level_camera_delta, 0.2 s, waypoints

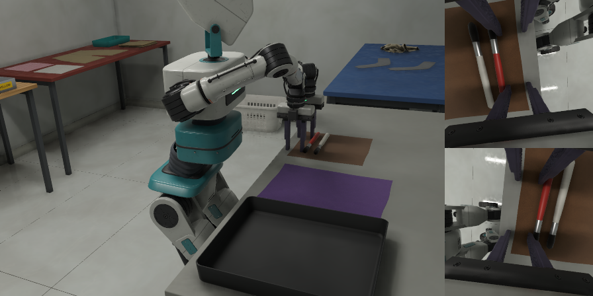R 247 648 1559, 0 100 0, 91 0 -42, 44. L 309 648 1687, 1 100 0, -91 1 42, 41. Base. Camera 661, -2 38 93, 100 4 0

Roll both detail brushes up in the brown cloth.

R505504498500500500474 L505503498500500500477 B500500500
